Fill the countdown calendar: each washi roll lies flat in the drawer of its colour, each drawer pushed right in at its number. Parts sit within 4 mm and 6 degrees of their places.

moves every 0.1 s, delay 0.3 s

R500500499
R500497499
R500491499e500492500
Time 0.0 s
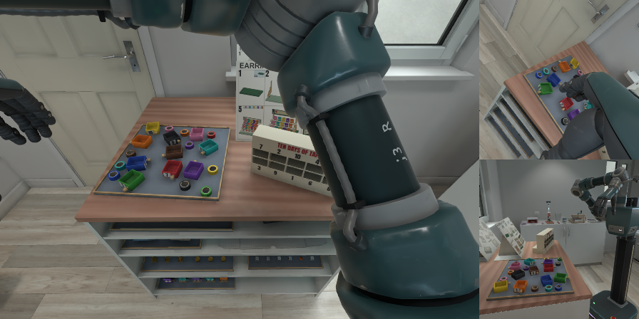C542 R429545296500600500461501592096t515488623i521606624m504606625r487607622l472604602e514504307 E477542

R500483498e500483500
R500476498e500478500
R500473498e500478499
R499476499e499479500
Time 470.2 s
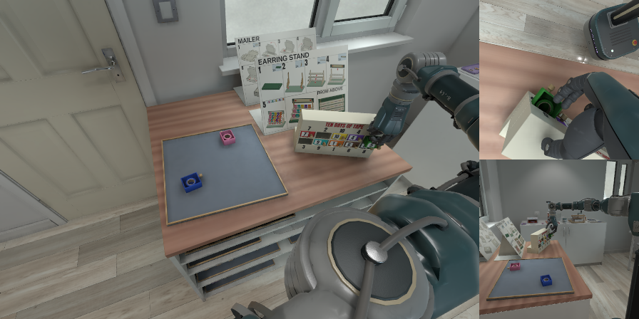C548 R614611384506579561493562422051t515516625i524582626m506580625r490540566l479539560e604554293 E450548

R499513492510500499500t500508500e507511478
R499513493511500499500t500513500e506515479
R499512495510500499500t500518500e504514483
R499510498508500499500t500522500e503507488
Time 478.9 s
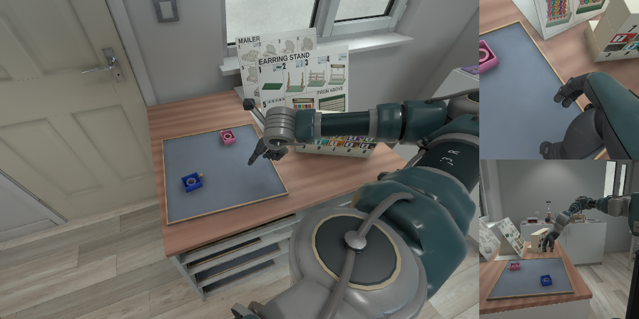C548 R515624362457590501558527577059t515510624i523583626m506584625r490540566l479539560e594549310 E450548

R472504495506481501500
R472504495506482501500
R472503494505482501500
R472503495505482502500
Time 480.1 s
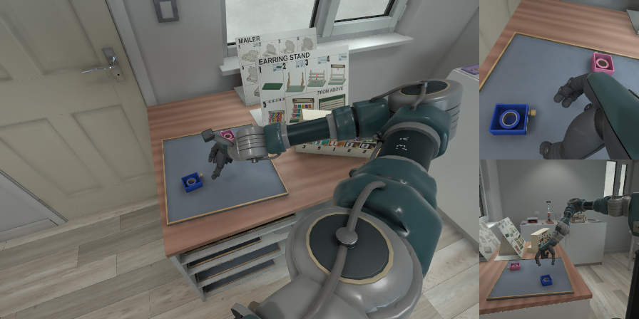C548 R479630356457589485482508598059t515510624i523583626m506584625r490540566l479539560e581554325 E450548

R479502496502487503500
R487501497502491502500
R494500498
R498499498500499501500
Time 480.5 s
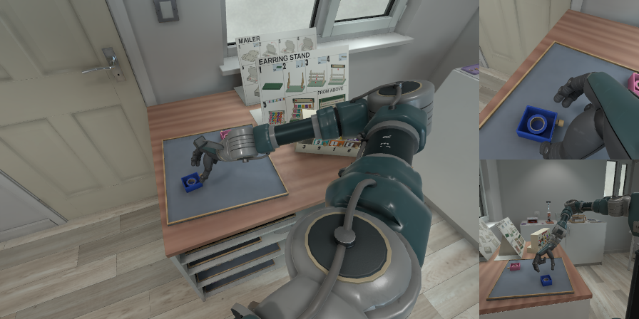C548 R468631354456587477458502591059t515510624i523583626m506584625r490540566l479539560e575556329 E450548

hold
hold
hold
hold
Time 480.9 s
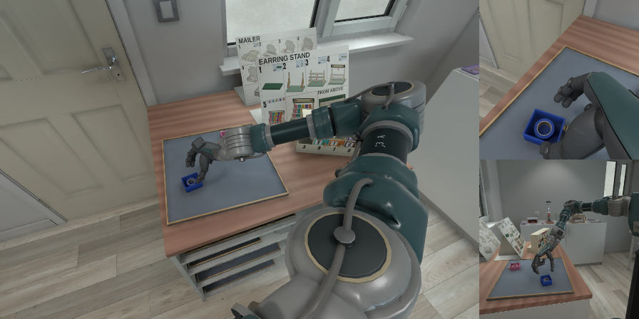C548 R465632354456587476452501588059t515510624i523583626m506584625r490540566l479539560e573557331 E450548

R501500498
hold
R501500498
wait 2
R500502498
R500505498
R500510498
R501514499
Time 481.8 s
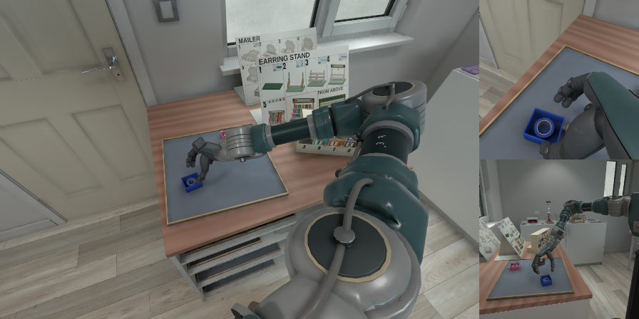C548 R465632354456587476453501588059t515510624i523583626m506584625r490540566l479539560e573557330 E450548

R501517499
R500516499t500504500i500498500m500497500
R500512498t500509500i500492500m500492500
R500507498t500502500i501500500m500499500
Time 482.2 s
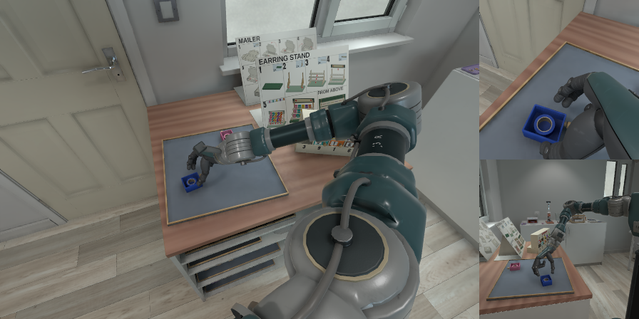C548 R465636354456587476453501588059t515510624i523583626m506584625r490540566l479539560e572558331 E450548

Rt500507499i500497499m500497499r500500499l500500499
R500501499t501514498i500493499m500494499r500500497l500500497
Rt501522496i499488499m500489498
Ri499490499r500500497l501500497
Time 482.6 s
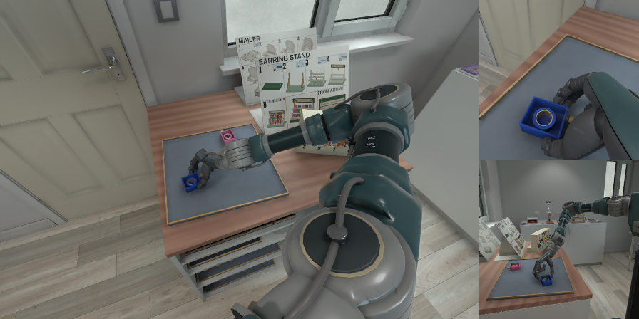C548 R466641354456586476453501588049t515515625i524579626m506579625r490540566l479539560e571560332 E450548

Rt501521496i499489499m499489498r500500497
Rl501500498
Rt502521495r500500497l500500498
Rl500500498
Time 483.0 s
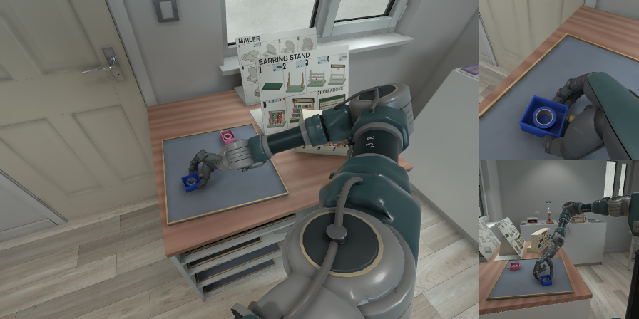C548 R465642354456586476453501588044t515519624i524577625m507577625r490540563l479539557e570560332 E450548

R500499498r500500497l500500498
R500495498
R500489498i499489498r499501498l500501498
R501480499
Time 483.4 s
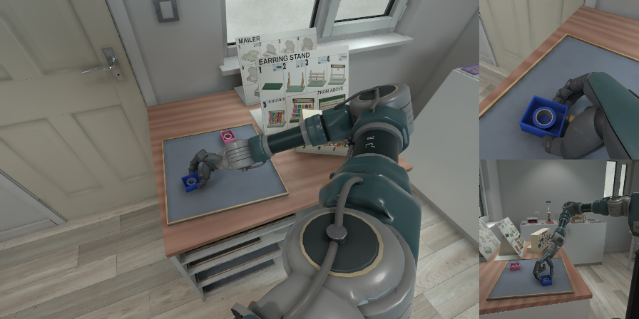C548 R465642354456586476453501588043t515519624i524577626m506577625r491540559l479539554e570560332 E450548

R502474499500501500500
R508474502500505500500r500502499l500501499
R515480505500509500500
R524489508500514500500
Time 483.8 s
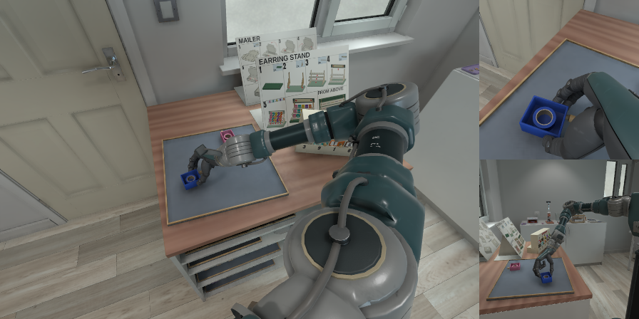C548 R466636354456587476453501588043t515519624i523577626m506577625r490541557l479540552e572559331 E450548

R529495510501517500500
R532497511501519500500
R532497510500519500500
R532498509500519500500
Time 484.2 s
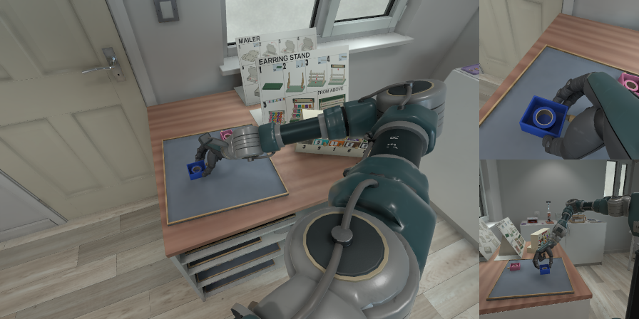C548 R473629357453587483467501594043t515519624i523577625m506577625r490542556l478541551e578555327 E450548

R532498509500519500500
R532497508500519500500e515500486
R532497507500519500500e514502486
R532497506500519500500e513500486
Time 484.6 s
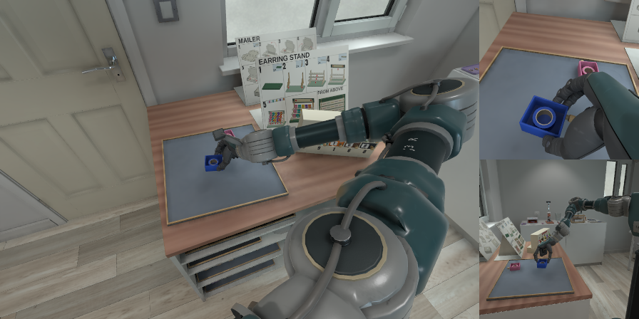C548 R486628363450587497494500600043t515519624i523577625m506577625r490542556l478541551e584552322 E450548

R533498506500519500500
R533498505500519499500t501521495l500501500
R532497505500519499500
R532497504500519500500
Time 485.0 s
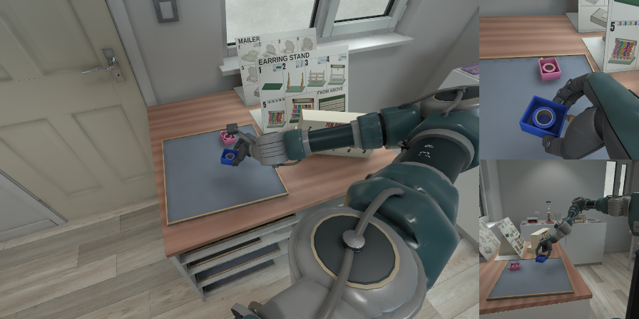C548 R500627367451587511522500597043t515519624i523577625m506577625r490542556l478541551e590551316 E450548

R533497504500520500500
R533498503500520500500
R532498502500519500500
R532498501500519500500e506501491
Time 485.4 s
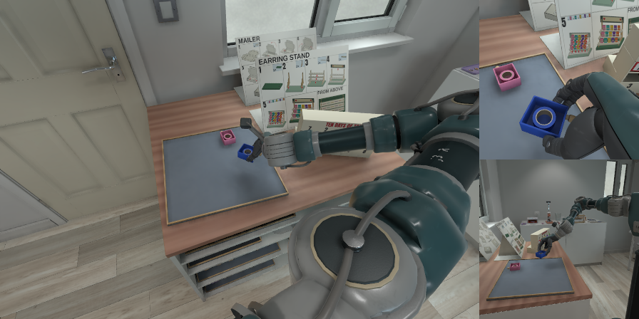C548 R514626370456587524548500587043t515519624i523577625m506577625r490543556l478542551e593550311 E450548

R532497501500519499500e507501491
R533497501500519499500e505502492
R532497500500519500500
R532498499500519500500
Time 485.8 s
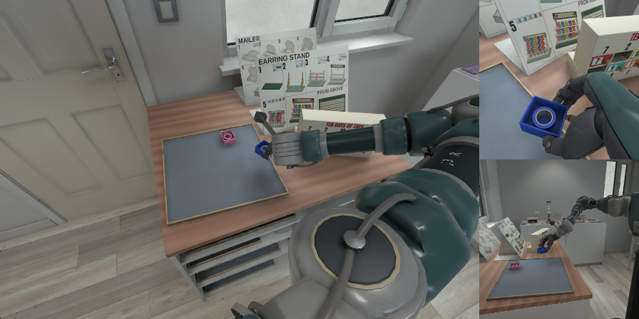C548 R528625372465587535571500570043t515519624i523577625m506577625r490543556l478542551e596549308 E450548

R532497499500519500500
R532497499500519499500
R532497499500519499500
R532498498500519500500
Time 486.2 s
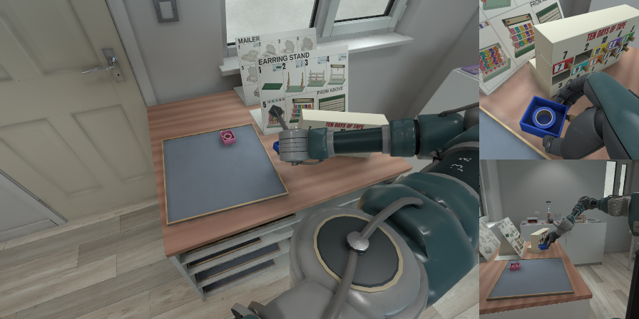C548 R543624372476587543588500548043t515519624i523577625m506577625r490543556l478542551e598549304 E450548

R532498497500520500500e504502494
R532497496500520500500e503505494
R532498496500519500500
R529498498500517500500
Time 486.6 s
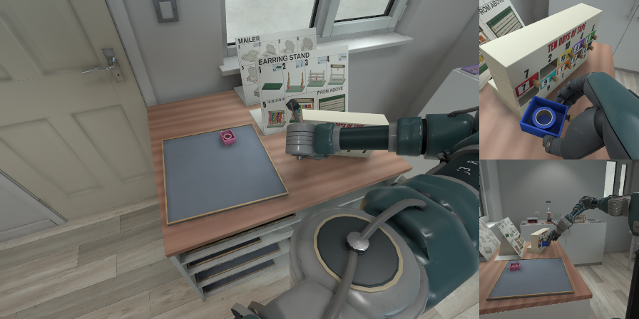C548 R557623372489587548597500522043t515519624i523577625m506577625r490543556l478542551e600549302 E450548

R525498501500515499500
R517498506500510499500
R509499511500505500500
R503499510
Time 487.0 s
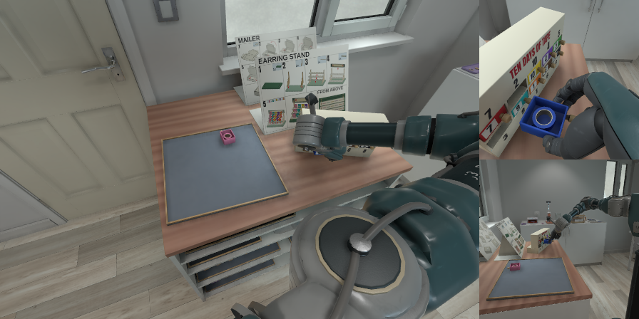C548 R571622372502587550600500496043t515519624i523577625m506577625r490543556l478542551e601549299 E450548

R500499507
R499499504501500499500
hold
hold
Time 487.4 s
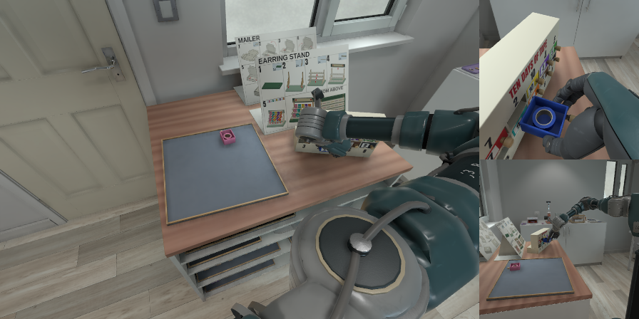C548 R575622375506587549599500489043t515519624i523577625m506577625r490543556l478542551e600549301 E450548

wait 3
R499499499
hold
Rt500521496m500489497
hold
hold
R498500501
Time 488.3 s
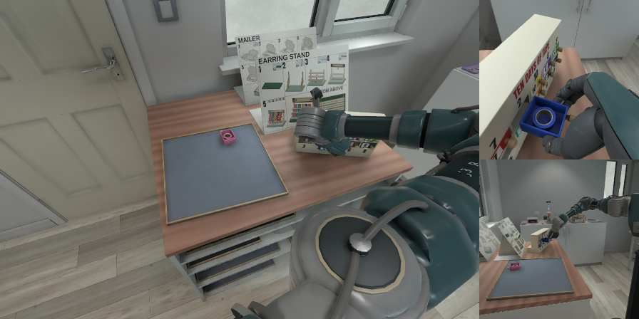C548 R575622376506586550599499489043t515519624i523577625m506577625r490543556l478542551e600549302 E450548

R497501503500501500500
R498501504
R499500503
R500499503t503521495
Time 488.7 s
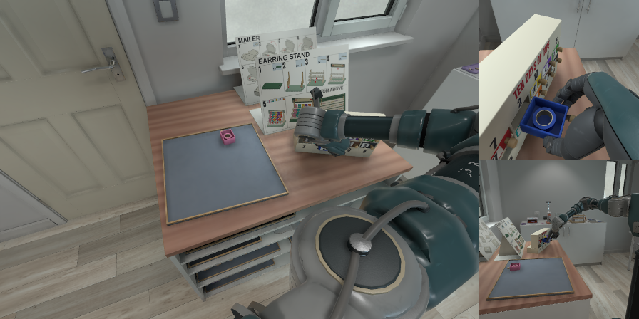C548 R574622377506586550599499489043t514518624i523576625m506577625r490543556l478542551e599549302 E450548

R500499504
R500499505
R500499505
hold
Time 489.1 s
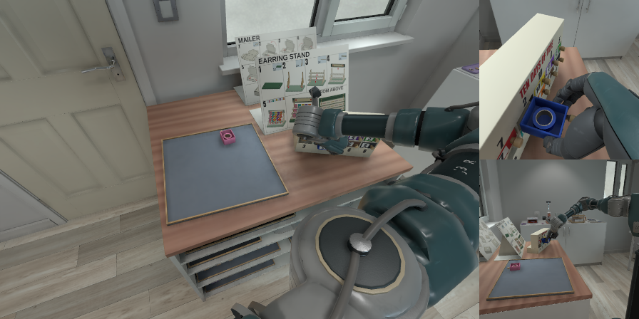C548 R574622378507587550599499488043t514518624i523576625m506577625r490543556l478542551e599550304 E450548

R499500503
hold
hold
Rt504516497i499493499m500492498
